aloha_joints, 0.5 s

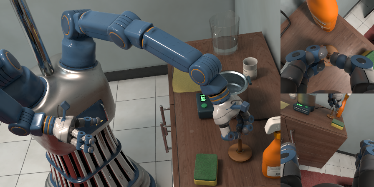R joints 22 28 4 145 -58 -53 62, 427 -100 128, 70 64 -33, 72 -64 27, 115, tips 0 -72 116, 15 70 117, -15 70 117. L joints -11 72 -36 35 17 45 85, 772 190 102, 52 1 -85, 2 -100 0, 6, tips 0 16 108, 15 -9 109, -15 -15 110. Torso joints 112. Camera 1212 -428 940, -63 43 -65, 68 71 -18
[-0.185, 1.264, -0.626, 0.612, 0.293, 0.786, 1.482, 0.05, 0.000, 0.016, 0.108, 0.015, -0.009, 0.109, -0.015, -0.015, 0.110, 0.385, 0.482, 0.062, 2.536, -1.004, -0.929, 1.089, 1.00, 0.000, -0.072, 0.116, 0.015, 0.070, 0.117, -0.015, 0.070, 0.117, 0.112]

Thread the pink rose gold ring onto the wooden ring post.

[-0.177, 1.282, -0.619, 0.628, 0.296, 0.752, 1.476, 0.00, 0.000, 0.014, 0.106, 0.015, -0.009, 0.109, -0.015, -0.012, 0.107, 0.385, 0.482, 0.062, 2.537, -1.004, -0.929, 1.089, 1.00, 0.000, -0.072, 0.116, 0.015, 0.070, 0.117, -0.015, 0.070, 0.117, 0.112]
